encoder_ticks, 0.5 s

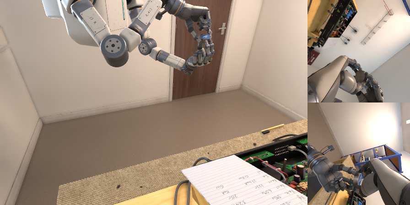R joints 47 15 -48 118 17 -82 -1, 484 29 398, 56 -12 -82, 53 81 24, 19, tips 15 23 124, 15 70 125, 7 44 63, -10 41 58, -21 41 52. L joints 15 -2 -6 62 139 -69 40, 487 29 387, 4 -31 95, -68 69 25, 32, tips 15 -23 124, 24 -70 125, 6 -70 125, -10 -43 56, -22 -42 51. Torso joints 808. Camera 632 -696 533, -39 76 -51, 89 45 -1
2579,2221,1498,3396,2246,1110,2038,19,15,23,124,15,70,125,7,44,63,-10,41,58,-21,41,52,2221,2031,1985,2753,3630,1262,2507,32,15,-23,124,24,-70,125,6,-70,125,-10,-43,56,-22,-42,51,808

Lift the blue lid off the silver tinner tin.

2585,2220,1503,3397,2251,1102,2036,4,19,62,109,21,34,110,7,45,63,-10,42,56,-21,42,51,2221,2031,1985,2752,3630,1262,2506,16,19,-62,108,22,-51,119,6,-50,116,-10,-43,56,-21,-42,52,808
